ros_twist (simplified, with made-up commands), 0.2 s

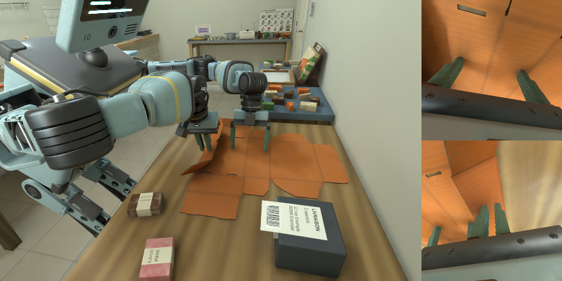R 491 -44 52, 9 22 -97, -100 0 -9, 12. L 623 35 17, 0 -31 -95, 100 1 0, 99. Base. Camera 660 -635 438, -21 83 -51, 97 22 -5

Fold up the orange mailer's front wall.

right_twist: {linear: {x: -0.142, y: 0.003, z: 0.080}, angular: {x: -0.09, y: 0.02, z: -0.02}}
right_gripper: {position: 0.012}
left_twist: {linear: {x: 0.000, y: 0.000, z: 0.093}, angular: {x: 0.00, y: 0.00, z: 0.00}}
left_gripper: {position: 0.100}
cmd_vel: {linear: {x: 0.000, y: 0.000}, angular: {z: 0.00}}
